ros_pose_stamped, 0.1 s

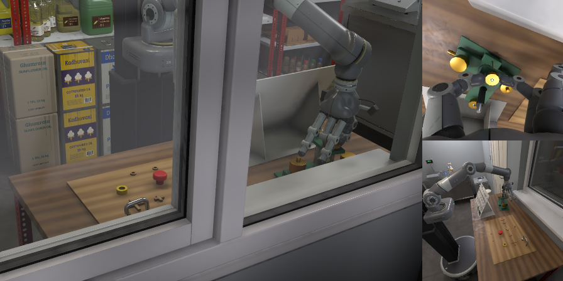R 780 167 953, 0 0 -100, 26 -97 0, 26, tips 0 -26 158, 30 121 160, 0 23 160, -30 123 158. Base. Camera 1800 -945 1641, -75 51 -43, 54 84 6
pose: {position: {x: 0.7803, y: 0.1667, z: 0.9534}, orientation: {x: 0.991, y: 0.132, z: 0.001, w: 0.000}}
gripper: {position: 0.0264}
thumb: {thumb_x: 0.0000, thumb_y: -0.0264, thumb_z: 0.1580}
index: {index_x: 0.0303, index_y: 0.1212, index_z: 0.1602}
middle: {middle_x: 0.0000, middle_y: 0.0234, middle_z: 0.1601}
ring: {ring_x: -0.0303, ring_y: 0.1233, ring_z: 0.1581}
base: {forward: 0.0000, left: 0.0000, turn_left: 0.000}

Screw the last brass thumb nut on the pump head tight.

pose: {position: {x: 0.7805, y: 0.1667, z: 0.9534}, orientation: {x: 0.988, y: 0.155, z: 0.001, w: 0.000}}
gripper: {position: 0.0194}
thumb: {thumb_x: 0.0000, thumb_y: -0.0244, thumb_z: 0.1580}
index: {index_x: 0.0303, index_y: 0.1247, index_z: 0.1570}
middle: {middle_x: 0.0000, middle_y: 0.0204, middle_z: 0.1601}
ring: {ring_x: -0.0303, ring_y: 0.1247, ring_z: 0.1571}
